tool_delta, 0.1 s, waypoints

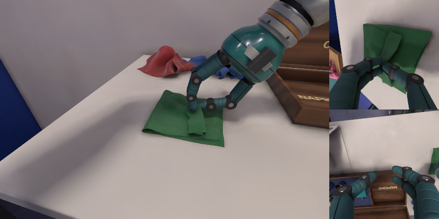R 325 -5 130, 0 100 0, -96 0 30, 30, tips 0 -24 146, 12 23 146, -12 23 147. L 66 160 253, -57 82 9, 81 57 -13, 0, tips 0 5 144, 12 -10 145, -12 -9 145. Base. Head 14 34. Camera 195, 0 57 82, 100 0 0

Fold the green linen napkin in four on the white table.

R501501501499500500501t500500500i500500501m500500500 L500500500499501501545t500528502i500479502m500479502 B501499499 E500499
